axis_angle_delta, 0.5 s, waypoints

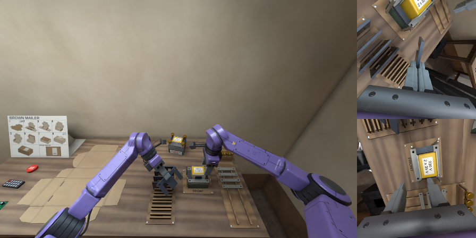R 480 -209 1030, 2 8 -100, 99 -16 1, 47. L 474 -11 1023, -34 -49 -80, -77 -34 54, 6. Base. Camera 138 -15 1565, 82 -13 -56, -16 -99 0

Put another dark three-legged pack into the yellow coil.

right position: 1.3 8.7 0.2; rotation: 0.99 -0.15 -0.05 11.2
left position: 2.2 -2.6 -1.3; rotation: -0.41 0.57 0.71 41.4; gripper: 0.0
base: 0.0 0.0 0.0
